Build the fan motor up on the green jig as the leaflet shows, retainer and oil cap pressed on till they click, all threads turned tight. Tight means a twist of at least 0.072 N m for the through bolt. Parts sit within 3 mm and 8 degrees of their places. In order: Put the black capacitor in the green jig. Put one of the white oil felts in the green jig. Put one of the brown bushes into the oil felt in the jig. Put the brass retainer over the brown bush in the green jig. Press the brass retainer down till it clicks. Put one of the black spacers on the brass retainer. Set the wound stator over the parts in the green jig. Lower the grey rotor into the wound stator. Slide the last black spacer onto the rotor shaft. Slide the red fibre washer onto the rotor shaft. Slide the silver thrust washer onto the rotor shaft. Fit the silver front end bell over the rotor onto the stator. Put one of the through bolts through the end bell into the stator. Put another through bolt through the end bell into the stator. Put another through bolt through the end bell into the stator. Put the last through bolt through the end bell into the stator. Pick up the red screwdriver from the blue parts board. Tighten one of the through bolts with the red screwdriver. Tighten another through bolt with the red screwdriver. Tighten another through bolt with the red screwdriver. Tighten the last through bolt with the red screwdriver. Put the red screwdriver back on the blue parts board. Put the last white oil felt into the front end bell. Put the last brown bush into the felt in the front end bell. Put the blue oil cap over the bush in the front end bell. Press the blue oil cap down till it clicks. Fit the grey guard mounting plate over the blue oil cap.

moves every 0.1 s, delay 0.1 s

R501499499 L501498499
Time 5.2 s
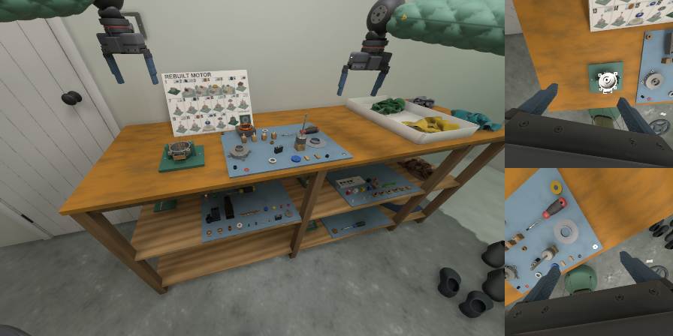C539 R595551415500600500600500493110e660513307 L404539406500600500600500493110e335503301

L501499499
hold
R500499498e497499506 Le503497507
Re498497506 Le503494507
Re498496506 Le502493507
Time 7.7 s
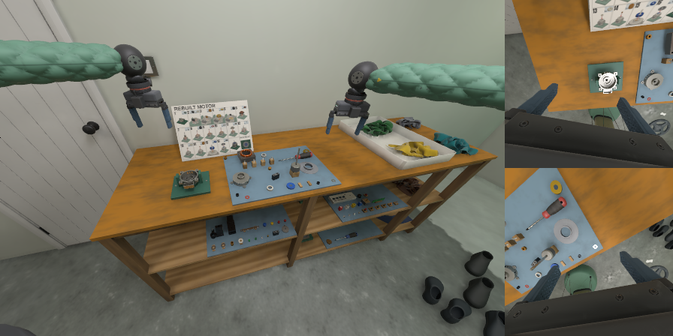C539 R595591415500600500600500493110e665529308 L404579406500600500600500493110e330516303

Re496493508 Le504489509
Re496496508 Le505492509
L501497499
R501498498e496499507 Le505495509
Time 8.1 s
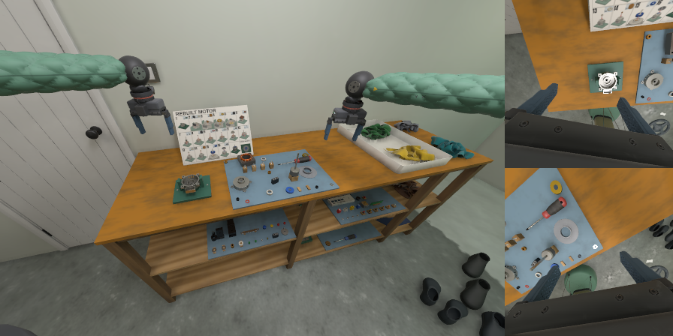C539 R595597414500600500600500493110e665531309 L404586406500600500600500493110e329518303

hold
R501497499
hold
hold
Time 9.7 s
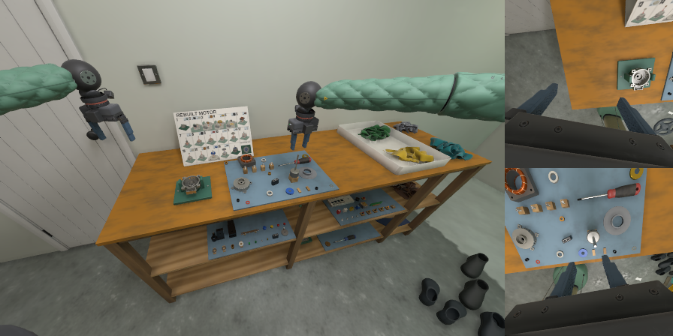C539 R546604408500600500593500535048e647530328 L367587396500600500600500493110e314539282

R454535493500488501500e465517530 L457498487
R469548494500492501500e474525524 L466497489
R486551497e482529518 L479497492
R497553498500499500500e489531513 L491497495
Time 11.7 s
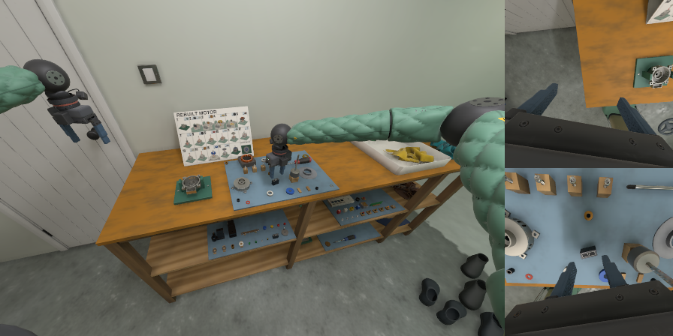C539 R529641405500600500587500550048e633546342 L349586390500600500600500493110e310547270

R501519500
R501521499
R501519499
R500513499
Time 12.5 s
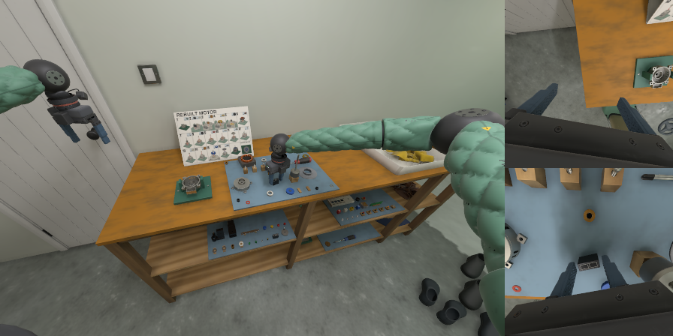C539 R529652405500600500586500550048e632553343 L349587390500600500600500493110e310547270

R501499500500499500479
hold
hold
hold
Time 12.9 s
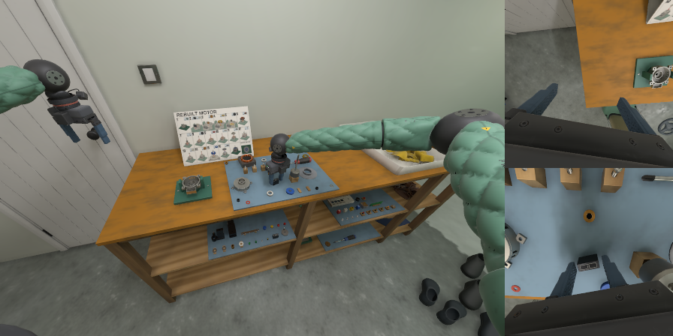C539 R529652406500600500586500551048e632553343 L349587390500600500600500493110e310547270

hold
R501498498
R501497498
R501489499
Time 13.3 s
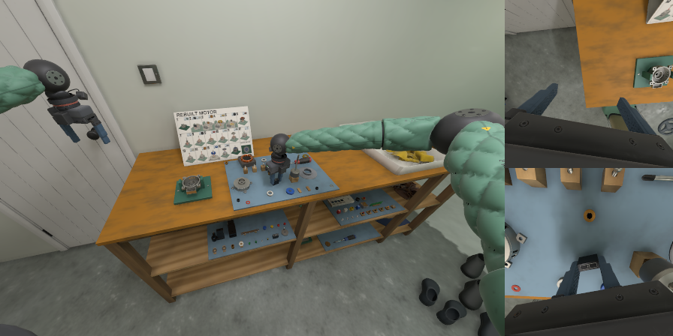C539 R529652405500600500586500551035e632553343 L349587390500600500600500493110e310547270

R498481499500501500500
R482474495500502500500e485489508
R463472490499503499500e470487516
R447476487498504499500e457489522
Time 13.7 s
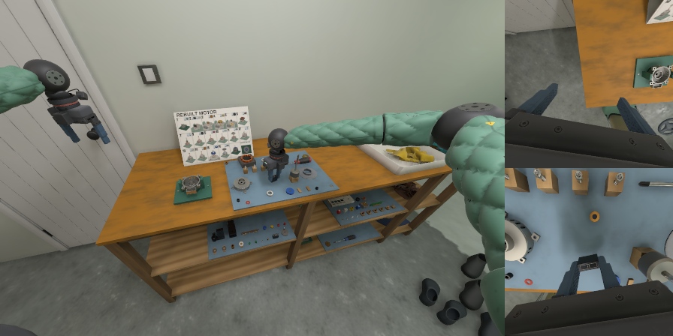C539 R524644404500600500587501549035e630550344 L349586390500600500600500493110e310547270

R441483485498505499500
R439487485498505499500
R438486485498505499500
R438486484497505499500
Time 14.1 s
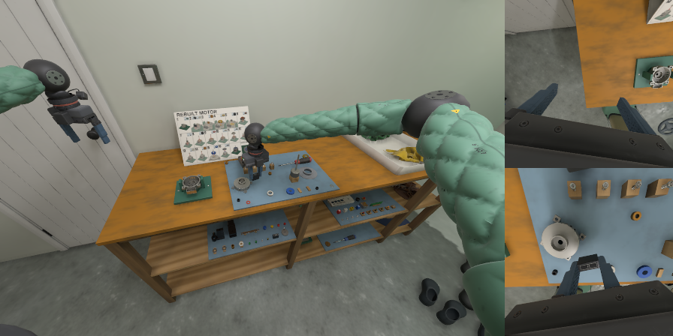C539 R500637399502600496590500543035e614545352 L350587390500600500600500493110e311547270

R439486484498505500500e442500518
R438487484498505500500e440500516 L502497498
R439486484498505500500e442501513
R438487484498505499500e440504511
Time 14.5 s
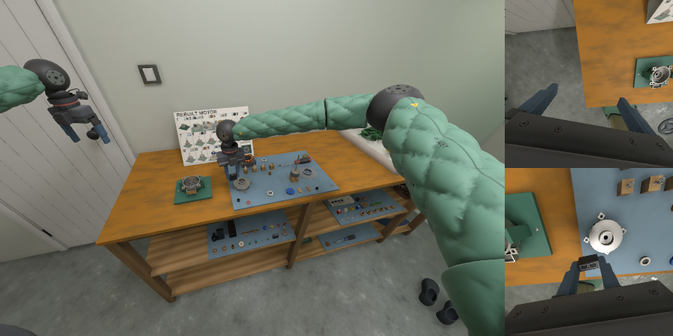C539 R475633393503600493593500537035e593543358 L350586390500600500600500493110e311547270

R440487485498505499500e440503508
R438488484497505500500e438505506
R440491485498505500500
R443504485498505500500
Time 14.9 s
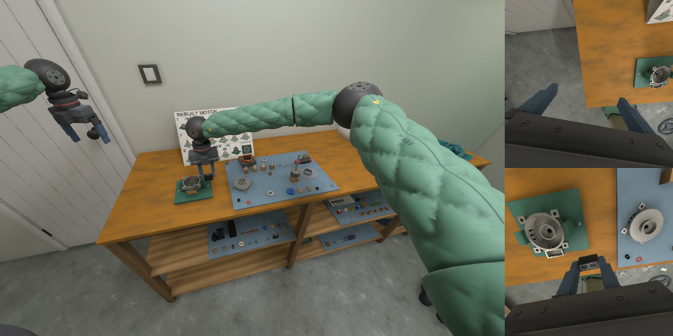C539 R449628387503599489596500530035e571543362 L350587390500600500600500493110e311547270

R453517487499504500500
R473522492499502500500
R490521496
R501512500
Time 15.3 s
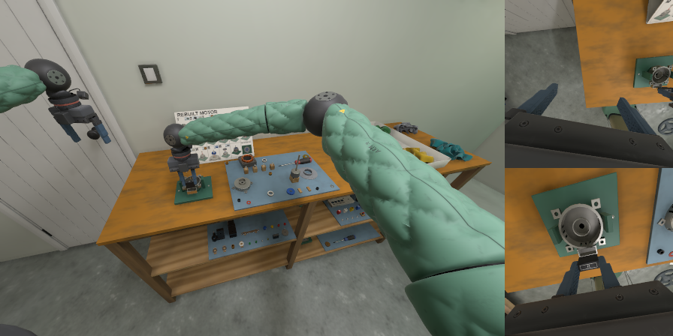C539 R433635383504599486597500525035e552548362 L351587390500600500600500493110e312546270

hold
hold
hold
hold
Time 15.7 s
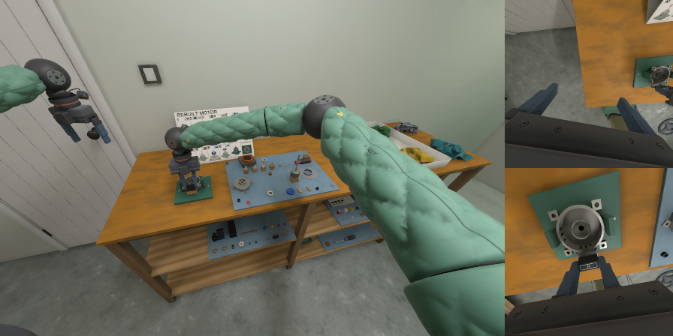C539 R433637383503599487597500525035e551550362 L351586390500600500600500493110e311546270

hold
R501501500
R500502500
R500503499
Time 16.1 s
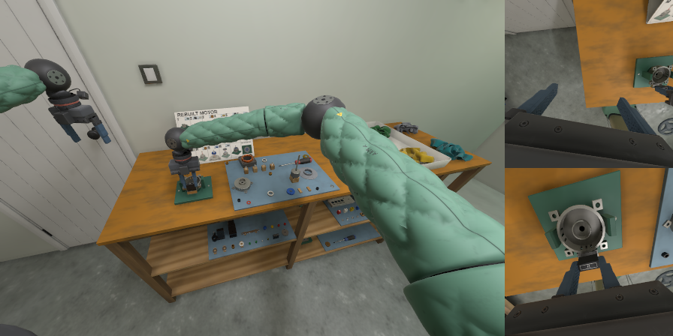C539 R433638383503599486597500525035e551551362 L351587390500600500600500493110e311546270

R500501499
R501501500
R501500501
R501499501
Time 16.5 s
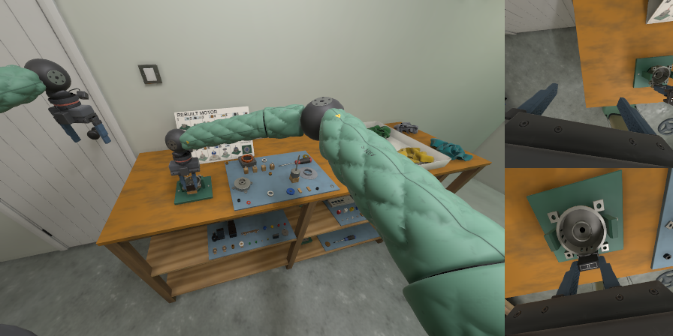C539 R432639383503599486597500525035e551552362 L351587390500600500600500493110e311546270

R500498501501501500500
R500499500505501501500
R501499499509500503500
R501499498510500503500
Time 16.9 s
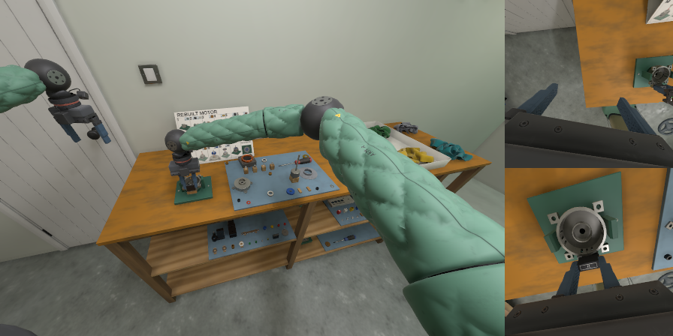C539 R432640384503599490597500525035e550551362 L351587390500600500600500493110e311546271

R502499498509500502500
R502499498505500501500
hold
hold
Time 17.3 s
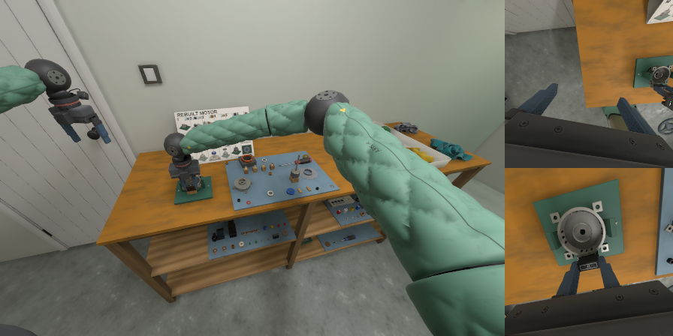C539 R433640383500600500597500525035e553547362 L351587390500600500600500493110e311546271

hold
R501500499
R501503499
R501505499
R501505499500500500510
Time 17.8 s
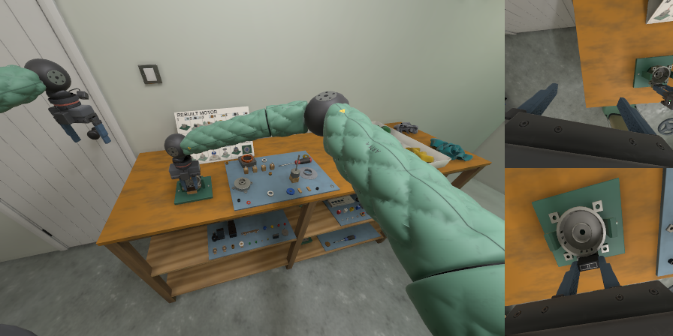C539 R433641383500600500597500525035e553548362 L351587390500600500600500493110e311546270

R501503499500500500507
hold
hold
R501497498
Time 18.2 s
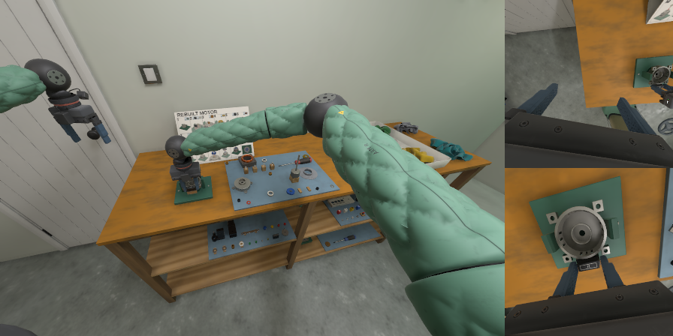C539 R433643383500600500597500525042e552549362 L351587390500600500600500493110e311546270

R501491498e493497499
R501482499e494494499
R501467499e498487498
R506459499
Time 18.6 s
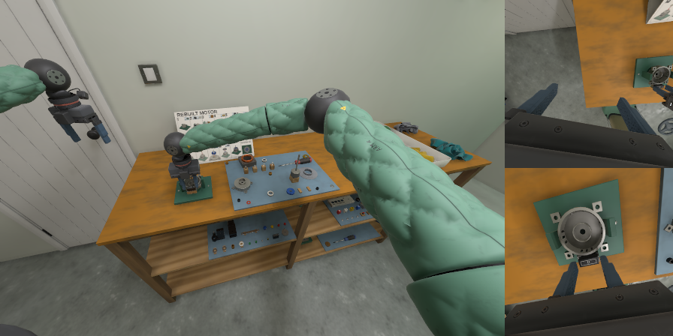C539 R433638383500600500597500525042e553546362 L351587390500600500600500493110e311546270

R525464500
R546479501
R559495503
R562505503
